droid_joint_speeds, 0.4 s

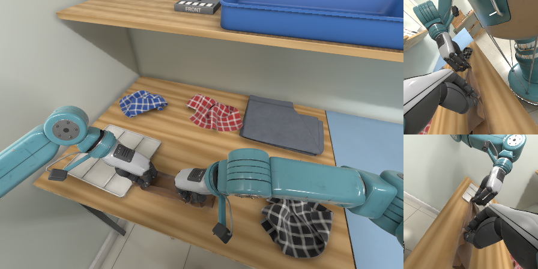R joints 66 19 -81 123 44 -72 31, 335 62 872, -1 0 -100, 38 93 -1, 0, tips 14 43 122, 21 54 125, 4 55 124. L joints 25 53 -22 126 84 -80 -42, 359 205 871, 0 1 -100, -6 100 1, 0, tips 15 -44 122, 21 -55 125, 4 -51 123. Torso joints 272. Base. Head 9 49. Camera 159 12 1324, 65 10 -75, 15 -99 0

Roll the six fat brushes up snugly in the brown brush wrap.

[-0.16, 0.00, -0.13, -0.03, -0.23, 0.08, 0.02, 0.99, 0.000, 0.000, 0.000, 0.000, 0.000, 0.000, 0.000, 0.000, 0.000, -0.25, 0.04, -0.01, 0.01, -0.11, 0.18, -0.13, 1.00, 0.000, 0.000, 0.000, 0.000, 0.000, 0.000, 0.000, 0.000, 0.000, 0.000, 0.000, 0.000, 0.000, 0.00, 0.00]
